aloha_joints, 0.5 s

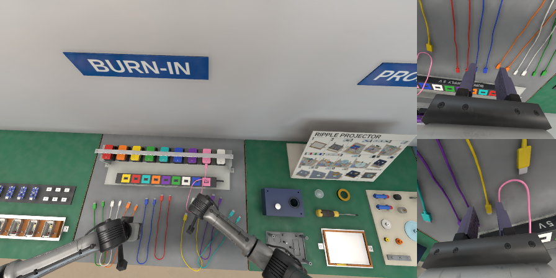R joints -3 2 -53 84 -1 -80 69, 225 30 42, 0 1 -100, 27 96 0, 35. L joints -13 62 -55 127 20 -67 63, 143 296 154, 0 0 -100, 4 100 0, 38. Torso joints 618. Base. Head 0 69. Camera 216 0 941, 36 0 -93, 0 -100 0
[-0.227, 1.087, -0.954, 2.222, 0.346, -1.171, 1.100, 0.40, -0.058, 0.039, -0.922, 1.468, -0.017, -1.398, 1.202, 0.37, 0.618, 0.000, 0.000, 0.000, -0.001, 1.199]

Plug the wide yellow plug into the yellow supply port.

[-0.226, 1.087, -0.954, 2.222, 0.346, -1.172, 1.100, 0.40, -0.040, 0.023, -0.930, 1.363, -0.013, -1.318, 1.209, 0.20, 0.618, 0.000, 0.000, 0.000, -0.002, 1.199]
